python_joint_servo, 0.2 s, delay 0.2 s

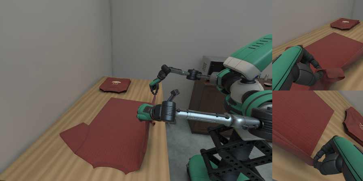R joints 90 47 -64 92 63 -87 43, 613 -217 908, -20 2 -98, 98 -6 -20, 0, tips 14 42 124, 16 54 125, 6 45 63, -10 43 56, -22 42 51. L joints -49 127 58 61 157 -61 -27, 649 289 1018, -11 -53 -84, -89 43 -15, 0, tips 14 -39 124, 16 -54 125, 6 -45 63, -10 -43 56, -22 -42 51. Torso joints 165. Base. Camera 652 891 1434, 10 -90 -42, -99 -13 4
right.servo_j([1.564, 0.816, -1.118, 1.597, 1.103, -1.526, 0.752])
right.gripper.move(0.000)
right.move_thumb(0.014, 0.042, 0.124)
right.move_index(0.016, 0.054, 0.125)
right.move_middle(0.006, 0.045, 0.063)
right.move_ring(-0.010, 0.043, 0.056)
right.move_little(-0.022, 0.042, 0.051)
left.servo_j([-0.862, 2.211, 1.017, 1.073, 2.736, -1.058, -0.470])
left.gripper.move(0.000)
left.move_thumb(0.014, -0.039, 0.124)
left.move_index(0.016, -0.054, 0.125)
left.move_middle(0.006, -0.045, 0.063)
left.move_ring(-0.010, -0.043, 0.056)
left.move_little(-0.022, -0.042, 0.051)
torso.move(0.165)
base.move(0.000, 0.000, 0.000)

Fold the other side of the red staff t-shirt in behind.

right.servo_j([1.570, 0.803, -1.119, 1.574, 1.109, -1.534, 0.740])
right.move_thumb(0.016, 0.052, 0.120)
right.move_index(0.019, 0.045, 0.121)
right.move_little(-0.021, 0.042, 0.051)
left.servo_j([-0.866, 2.222, 1.015, 1.058, 2.740, -1.059, -0.461])
left.move_thumb(0.016, -0.049, 0.121)
left.move_index(0.018, -0.045, 0.121)
left.move_ring(-0.011, -0.043, 0.056)
left.move_little(-0.021, -0.041, 0.052)
